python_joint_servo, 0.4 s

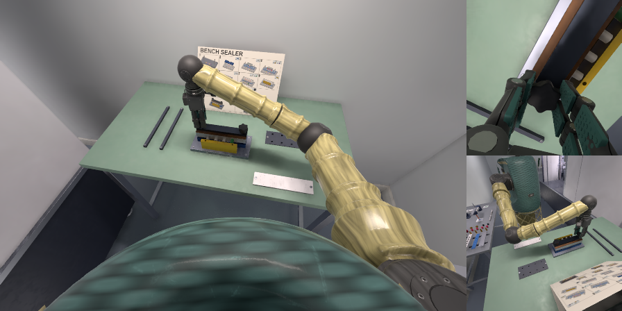R joints 64 13 118 94 -116 -110 159, 735 105 126, 1 1 -100, -100 0 -1, 36. Torso joints 718. Base. Head -3 54. Camera 123 -4 697, 59 -3 -81, -5 -100 0
arm.servo_j([1.123, 0.231, 2.060, 1.633, -2.022, -1.927, 2.773])
arm.gripper.move(0.036)
torso.move(0.718)
base.move(0.000, 0.000, 0.000)
head.move(-0.055, 0.940)

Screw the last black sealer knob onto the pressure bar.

arm.gripper.move(0.052)
